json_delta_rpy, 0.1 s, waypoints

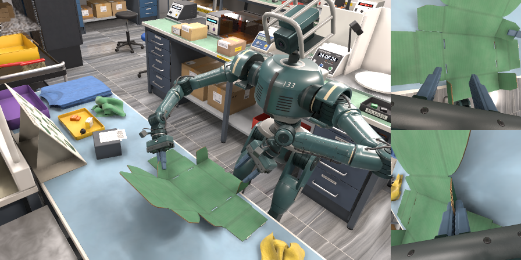R 584 -147 904, 39 71 -59, 50 -70 -51, 2. L 437 140 995, 41 -39 -82, -27 -92 30, 50. Base. Camera 1119 633 1726, -56 -62 -56, -76 65 4

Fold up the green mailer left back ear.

{"right": {"position": {"x": -0.9, "y": -0.4, "z": -0.9}, "rotation": {"roll": -0.1, "pitch": -1.1, "yaw": 0.5}, "grip": 0.00}, "left": {"position": {"x": 129.1, "y": 59.9, "z": -59.6}, "rotation": {"roll": -14.8, "pitch": -8.1, "yaw": -10.3}}, "base": {"forward": 0.0, "left": 0.1, "turn_left": 0.0}}
